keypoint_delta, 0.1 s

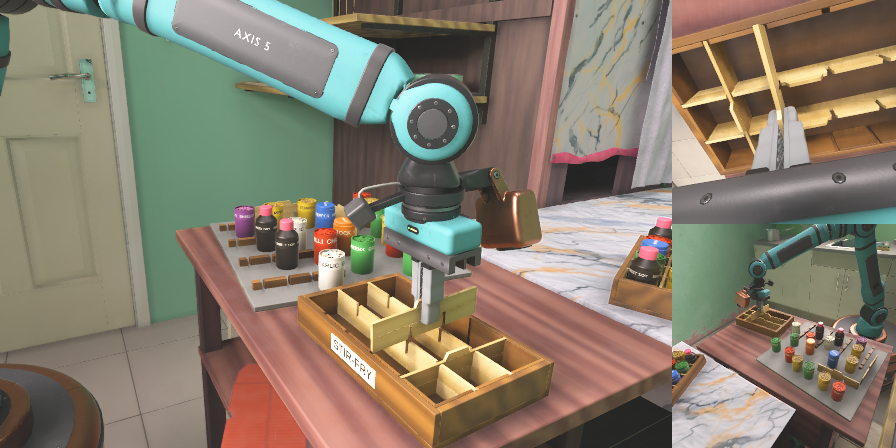R 113 269 513, 5 100 3, -52 0 86, 3. Camera 347, 1 31 95, 100 -2 0

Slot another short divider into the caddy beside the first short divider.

R498506500497499502502500494
